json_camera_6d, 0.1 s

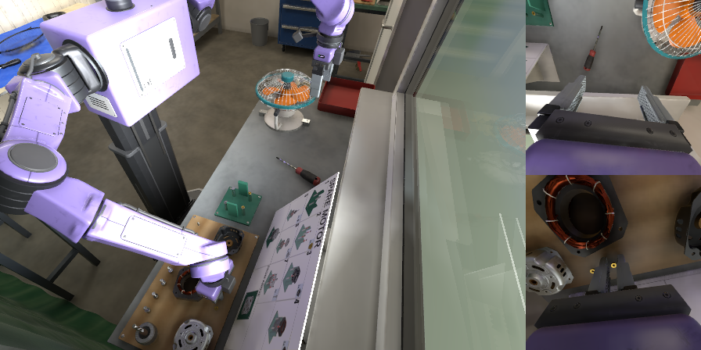R -113 307 710, -1 65 76, 41 -70 59, 17. L 178 -281 826, -1 65 76, 46 -67 58, 94. Base. Camera 755, 1 -65 -76
{"right": {"position": [-0.113, 0.307, 0.710], "rotation": [-0.914, -0.314, 0.258, 0.406, -0.695, 0.593], "gripper": 0.017}, "left": {"position": [0.178, -0.281, 0.826], "rotation": [-0.887, -0.355, 0.294, 0.461, -0.672, 0.579], "gripper": 0.094}, "base": [0.000, 0.000, 0.000]}

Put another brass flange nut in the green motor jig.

{"right": {"position": [-0.113, 0.307, 0.710], "rotation": [-0.914, -0.314, 0.258, 0.406, -0.695, 0.593], "gripper": 0.000}, "left": {"position": [0.179, -0.281, 0.826], "rotation": [-0.887, -0.355, 0.294, 0.461, -0.672, 0.579], "gripper": 0.094}, "base": [0.000, 0.000, 0.000]}
